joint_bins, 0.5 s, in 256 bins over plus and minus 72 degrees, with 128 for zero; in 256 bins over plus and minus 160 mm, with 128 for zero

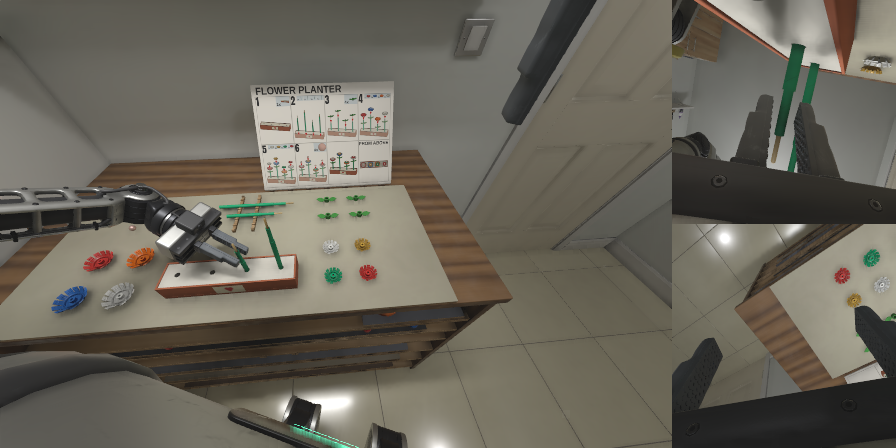R joints 148 35 -106 104 -41 98 -114, 318 -123 409, 0 0 -100, 0 100 0, 110. L joints 76 86 -109 100 -21 68 -117, 311 273 102, -7 -93 -37, 100 -7 0, 20. Torso joints 437. Base. Camera 117 20 469, 65 17 -74, 26 -97 0

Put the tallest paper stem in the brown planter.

128 128 128 128 128 128 128 255 135 133 136 122 116 139 144 45 128 128 128 128
